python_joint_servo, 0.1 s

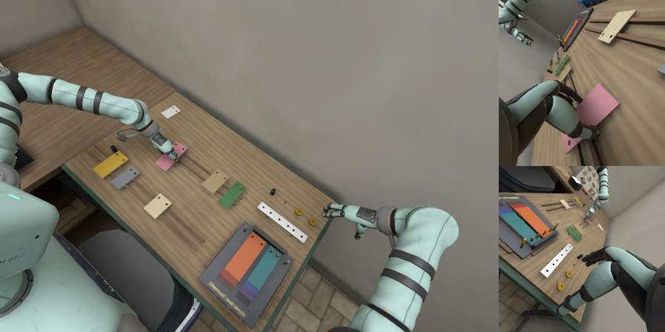R joints 75 68 -46 55 160 -121 -40, 554 -382 1025, 0 0 -100, 0 100 0, 81, tips 13 -10 103, 18 89 104, 3 90 105. L joints 70 79 -78 112 123 -43 -44, 453 209 872, 12 -1 -99, -9 100 -2, 34, tips 13 -7 104, 13 -71 105, 6 -37 60. Torso joints 225. Base. Camera 220 -240 1599, 47 24 -85, 61 -79 11
right.servo_j([1.305, 1.194, -0.807, 0.962, 2.787, -2.114, -0.706])
right.gripper.move(0.081)
right.move_thumb(0.013, -0.010, 0.103)
right.move_index(0.018, 0.089, 0.104)
right.move_middle(0.003, 0.090, 0.105)
left.servo_j([1.225, 1.377, -1.362, 1.947, 2.144, -0.755, -0.764])
left.gripper.move(0.034)
left.move_thumb(0.013, -0.007, 0.104)
left.move_index(0.013, -0.071, 0.105)
left.move_middle(0.006, -0.037, 0.060)
torso.move(0.225)
base.move(0.000, 0.000, 0.000)

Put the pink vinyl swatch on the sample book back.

left.servo_j([1.241, 1.386, -1.367, 1.955, 2.156, -0.761, -0.759])
left.gripper.move(0.019)
left.move_thumb(0.014, -0.023, 0.103)
left.move_index(0.014, -0.056, 0.104)
left.move_middle(0.006, -0.037, 0.057)
